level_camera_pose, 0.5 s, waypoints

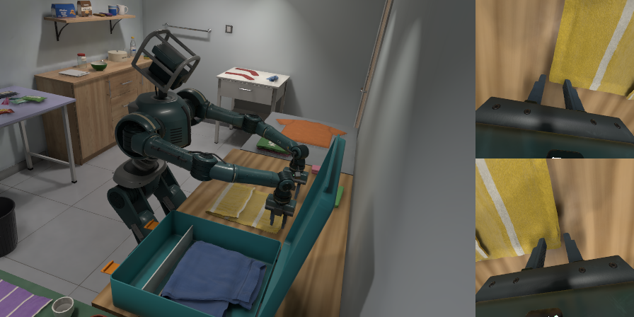R 233 828 1113, 2 99 11, 94 1 -35, 35. L 319 830 1339, -4 99 -10, -94 -1 35, 35. Base. Camera 1646, 4 45 89, 100 -9 0
R558707528502599511594501465035 L580708585496599490406499535035 B500500500

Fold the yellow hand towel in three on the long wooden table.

R557713526500599512593504464032 L579713584492599491407496535035 B501500500
